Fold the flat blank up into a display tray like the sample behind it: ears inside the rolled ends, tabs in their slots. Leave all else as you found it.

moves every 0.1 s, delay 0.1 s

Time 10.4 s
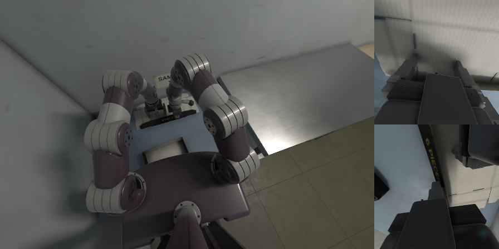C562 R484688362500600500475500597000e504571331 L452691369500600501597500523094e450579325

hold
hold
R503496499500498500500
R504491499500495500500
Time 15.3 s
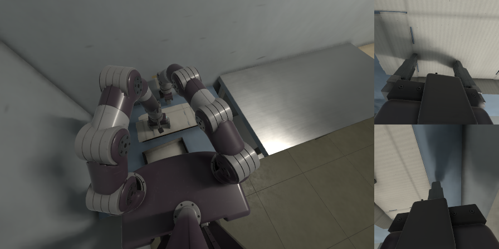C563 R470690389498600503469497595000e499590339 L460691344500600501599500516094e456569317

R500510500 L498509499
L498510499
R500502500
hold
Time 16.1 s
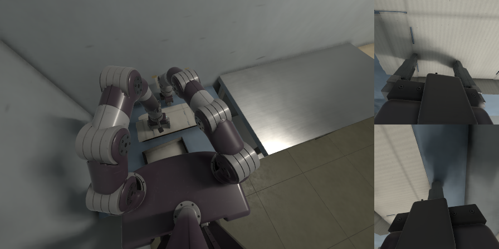C562 R470693388498600503468496595000e499591340 L459691345500600500599500516094e456569318

R501499495
R501495496
R501490495
R502488494
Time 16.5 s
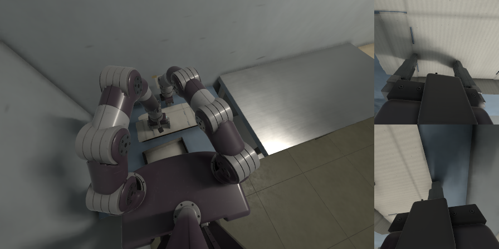C562 R470691386498600504468495595000e499587339 L460691344500600500599500516094e456569318

R502488493
R502490492
R502491493
R499497501
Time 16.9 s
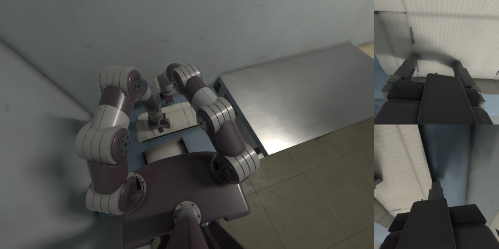C562 R470686385498600504468495595000e499583337 L459691345500600500599500516094e456569318

R496504510
R496513511
R498518506
R501513497
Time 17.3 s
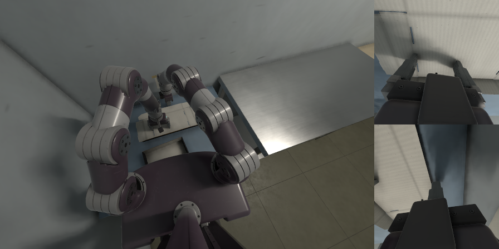C562 R469691388498600503468497595000e499590340 L460691345500600500599500516094e456569318

R503503492
R503493492
R502488493
R503487492
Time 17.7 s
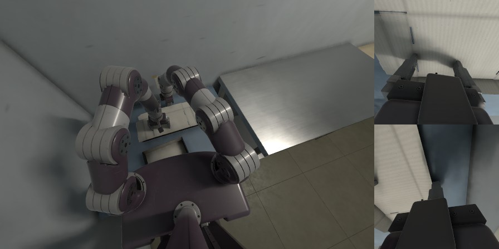C562 R470689386498600504468496595000e499586338 L460691345500600500599500516094e456569318

R503488491
R504490490
R505492491
R509494490498500499500
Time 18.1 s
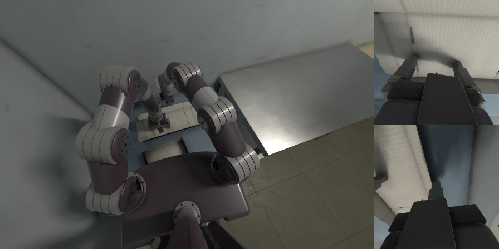C562 R471685383498600504468496595000e500580336 L460691345500600500599500516094e456569318

R514496489497500498500
R519499486497500498500
R522502485497500498500
R521505485
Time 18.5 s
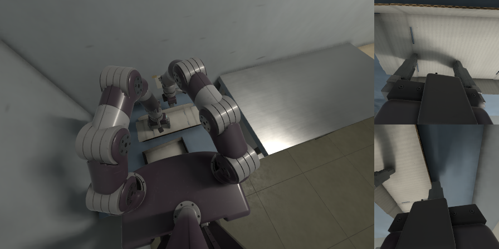C562 R478684378499600501468499595000e503576335 L460691345500600500599500516094e456569318

R519508485
R513512487
R508513489
R504510493
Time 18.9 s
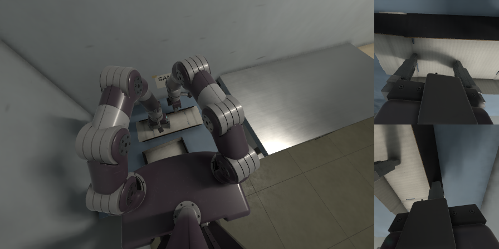C562 R483687373499600501468499595000e504574335 L460691345500600500599500516094e456569318

hold
hold
hold
hold
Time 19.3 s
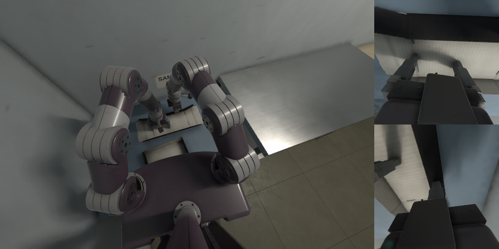C562 R483688372499600501468499595000e504575335 L460691345500600500599500516094e456569318

hold
hold
hold
hold
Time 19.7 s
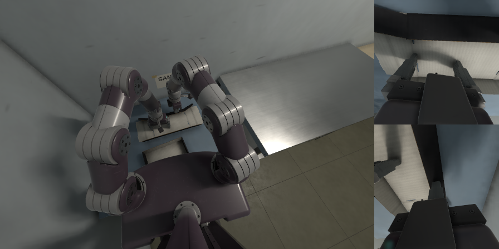C562 R483688372499600501468499595000e504575335 L460691345500600500599500516094e456569318

hold
hold
hold
hold
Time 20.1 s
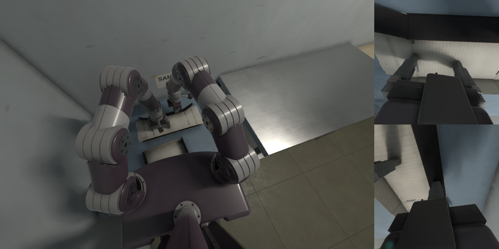C562 R483688372499600501468499595000e504575335 L460691345500600500599500516094e456569318

hold
hold
hold
hold
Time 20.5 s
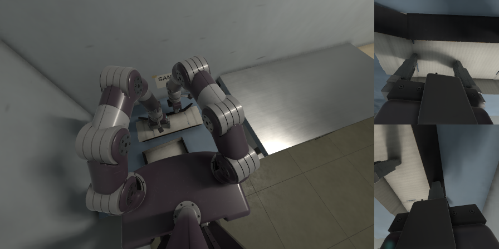C562 R483688372499600501468499595000e504575335 L460691345500600500599500516094e456569318

hold
hold
hold
hold
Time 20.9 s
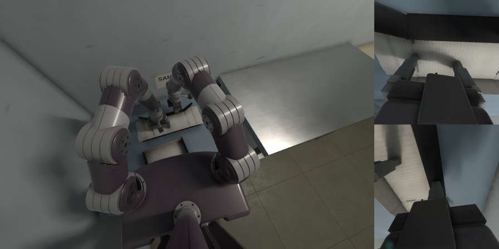C562 R483688372499600501468499595000e504575335 L460691345500600500599500516094e456569318

hold
hold
R500496504499508499500
R499490511499516499500
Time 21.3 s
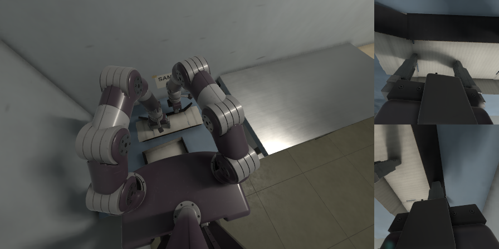C562 R483687373499600500472500596000e504575335 L460691345500600500599500516094e456569318

R499490518500520499500
R502495524500520500500
R514500530500520500500
R528504534500520500500
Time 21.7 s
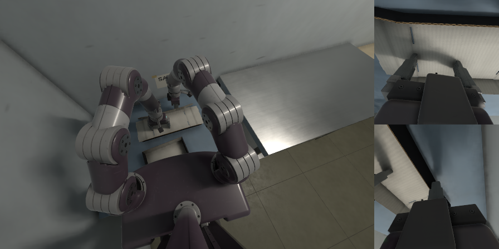C562 R485685382500600500500500600000e507577339 L460691345500600500599500516094e456569318

R537504531500519500500
R540503522500519500500
R535501500501520499500
R526501479501520499500
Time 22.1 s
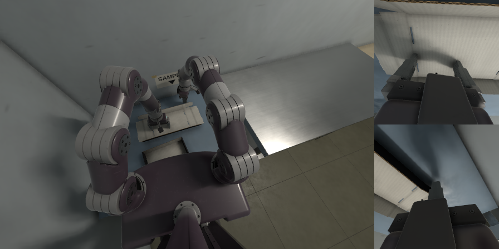C562 R500686390500600500528500596000e516579343 L459691345500600500599500516094e455569318

R514500467500520499500
R504501466500519499500
R496502471499519499500
R490502476499519500500
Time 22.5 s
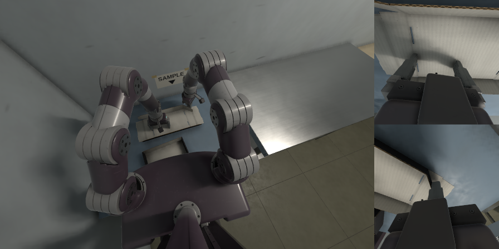C562 R503686377500600501554499584000e516572338 L459691345500600500599500516094e455569318

R484503481499520500500
R480503484500520500500
R477504491500519500500
R475505497499519500500
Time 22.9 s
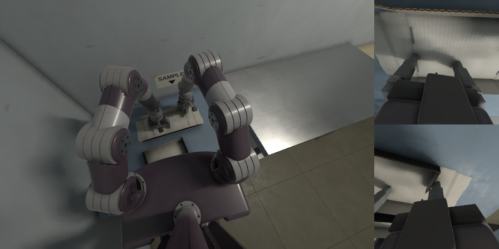C562 R496688370500600501576499566000e511571335 L459691345500600500599500516094e455569318

R477505503499520500500
R480504506500520500500
R485504508500519500500
R489503507500518500500
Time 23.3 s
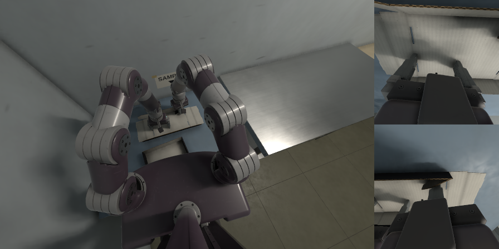C562 R488690372501600500591499542000e506575336 L459691345500600500599500516094e456569318

R494502505500512501500
hold
R500500501
hold
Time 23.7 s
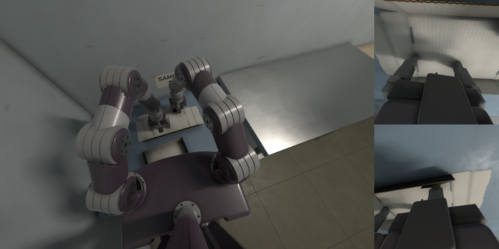C562 R486690373500600500595500532000e506576336 L459691345500600500599500516094e456569318

hold
hold
R499500501
R499501502
hold
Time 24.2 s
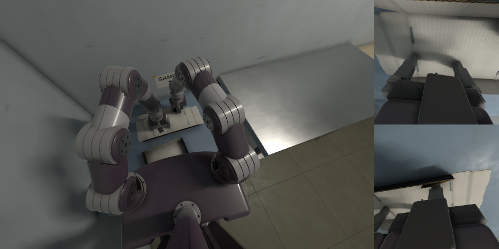C562 R486690373500600500595500532000e506576336 L459691345500600500599500516094e456569318

hold
hold
R508499494
R516499488
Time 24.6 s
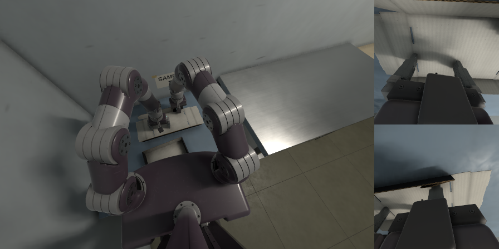C562 R486690373500600500595500532000e506576336 L459691345500600500599500516094e456569318

R524499489
R527498494
R529498503
R529498506
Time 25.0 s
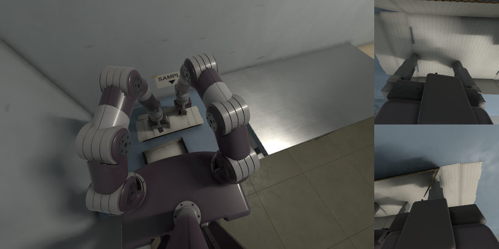C562 R497689370499600500595501532000e513572336 L459691345500600500599500516094e455569318

R524491494
R519484478
R517479468
R517478464
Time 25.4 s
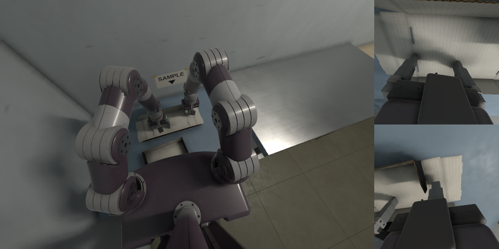C562 R506685365499600500595501532000e518564332 L459691345500600500599500516094e455569318

R517482461
R515488458
R513496457
R511504459499500499500e500493491 Le502508503
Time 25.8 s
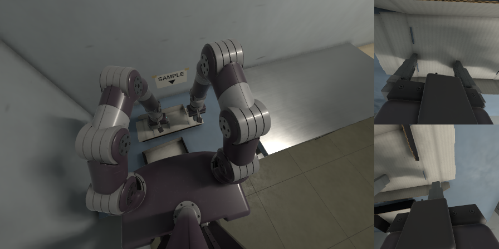C562 R513678349499600501595501532000e522555323 L459691345500600500599500516094e455569318

R508517473
R504526491
R501520516
R499508534
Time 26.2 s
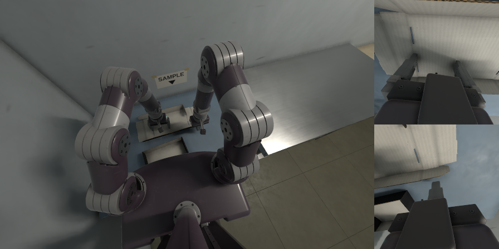C562 R516686340500600500595500532000e521560328 L459692345500600500599500516094e455570318

R493501537
R486501531
R477501522
R470502515
